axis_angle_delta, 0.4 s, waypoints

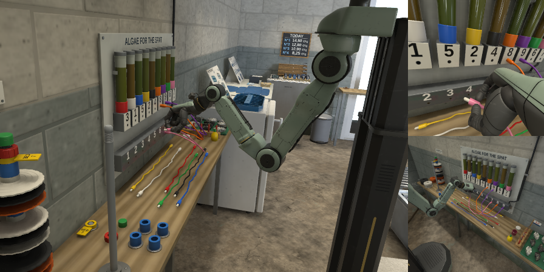R 677 -95 971, 33 32 -89, 79 -61 8, 0, tips 23 45 128, 24 73 130, 8 54 75, -14 51 67. Camera 252 1183 1400, 20 -93 -31, -97 -23 5

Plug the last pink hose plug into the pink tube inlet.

position: -1.0 -9.4 7.8; rotation: -0.12 -0.11 -0.99 12.5; thumb: 0.1 0.8 -0.4; index: 0.1 -0.7 -0.3; middle: 0.0 0.0 0.0; ring: 0.0 0.0 0.0
